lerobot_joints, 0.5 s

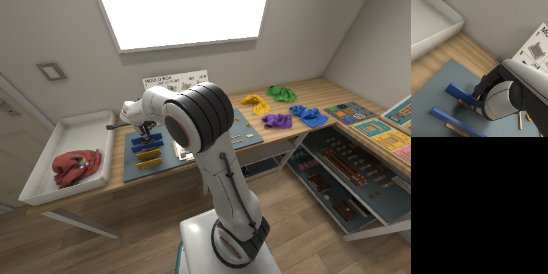R joints -27 21 101 -44 33 46, 667 264 61, 0 0 -100, 100 0 0, 0, tips 21 55 177, 33 77 177, 9 76 178, -14 58 85, -30 58 76. Torso joints 403. Base. Camera 16 131 669, 64 -23 -74, -34 -94 0
{"j1.pos": -27.2, "j2.pos": 21.1, "j3.pos": 101.2, "j4.pos": -43.9, "j5.pos": 33.3, "j6.pos": 45.8, "grip.pos": 0, "thumb_x.pos": 21.4, "thumb_y.pos": 55.3, "thumb_z.pos": 176.7, "index_x.pos": 33.1, "index_y.pos": 76.8, "index_z.pos": 177.5, "middle_x.pos": 9.2, "middle_y.pos": 76.5, "middle_z.pos": 178.2, "ring_x.pos": -13.6, "ring_y.pos": 58.1, "ring_z.pos": 84.5, "little_x.pos": -30.1, "little_y.pos": 58.0, "little_z.pos": 76.4, "t1.pos": 403.0, "forward.pos": 0.0, "left.pos": 0.0, "turn_left.pos": 0.0}

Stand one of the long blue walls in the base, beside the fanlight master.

{"j1.pos": -27.2, "j2.pos": 17.6, "j3.pos": 97.8, "j4.pos": -39.8, "j5.pos": 40.0, "j6.pos": 37.1, "grip.pos": 0, "thumb_x.pos": 23.6, "thumb_y.pos": 80.9, "thumb_z.pos": 166.9, "index_x.pos": 30.9, "index_y.pos": 65.9, "index_z.pos": 173.0, "middle_x.pos": 8.1, "middle_y.pos": 63.3, "middle_z.pos": 172.2, "ring_x.pos": -14.7, "ring_y.pos": 59.2, "ring_z.pos": 79.7, "little_x.pos": -30.3, "little_y.pos": 59.3, "little_z.pos": 72.7, "t1.pos": 403.0, "forward.pos": 0.2, "left.pos": 0.1, "turn_left.pos": 0.0}
